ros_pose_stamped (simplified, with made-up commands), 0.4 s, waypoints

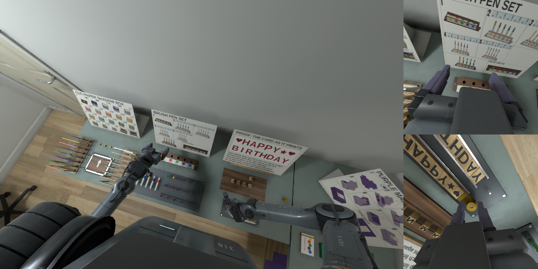R 107 -205 42, 0 0 -100, -87 49 0, 33. L 312 300 229, 67 0 -74, 0 -100 0, 94. Base. Camera 210 14 1006, 30 8 -95, 26 -97 0
right_pose: {position: {x: 0.1074, y: -0.2050, z: 0.0424}, orientation: {x: -0.505, y: 0.863, z: -0.002, w: 0.001}}
right_gripper: {position: 0.0329}
left_pose: {position: {x: 0.3122, y: 0.3005, z: 0.2292}, orientation: {x: -0.933, y: 0.001, z: -0.360, w: 0.000}}
left_gripper: {position: 0.0940}
base: {forward: 0.0000, left: 0.0000, turn_left: 0.000}

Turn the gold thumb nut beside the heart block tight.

right_pose: {position: {x: 0.1066, y: -0.2053, z: 0.0298}, orientation: {x: -0.629, y: 0.777, z: -0.002, w: 0.001}}
right_gripper: {position: 0.0149}
left_pose: {position: {x: 0.3118, y: 0.3003, z: 0.2289}, orientation: {x: -0.933, y: 0.001, z: -0.360, w: 0.000}}
base: {forward: -0.0001, left: 0.0000, turn_left: 0.000}
